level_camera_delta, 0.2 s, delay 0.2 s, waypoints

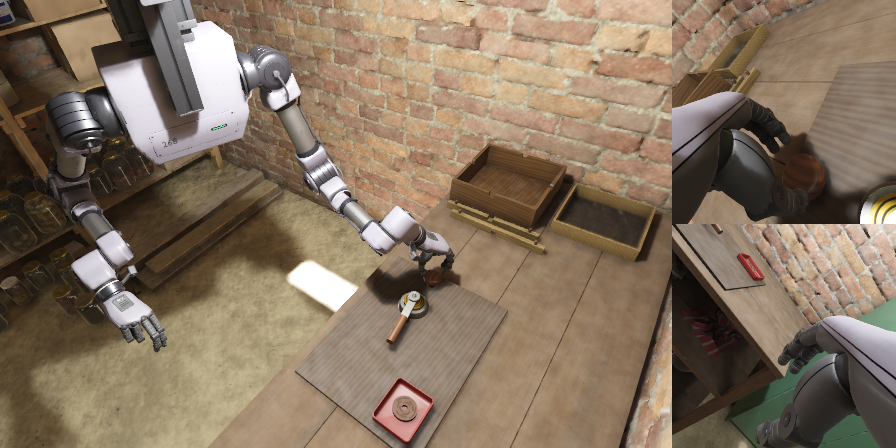R -527 845 555, 10 93 -35, 85 -26 -46, 66, tips 15 6 125, 24 87 125, 5 87 126, -11 40 66, -27 38 59. L 217 902 793, 0 100 0, -97 0 -24, 51, tips 15 -16 124, 24 -83 125, 5 -81 125, -11 -40 65, -27 -38 59. Base. Camera 982, -5 66 75, 100 8 0

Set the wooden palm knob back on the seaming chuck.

R500500500500500500499t499500500i500500500r500500499l500500500 L500529499500489500502t500503500i500501500m500500500r500500500l500500500 B500500500
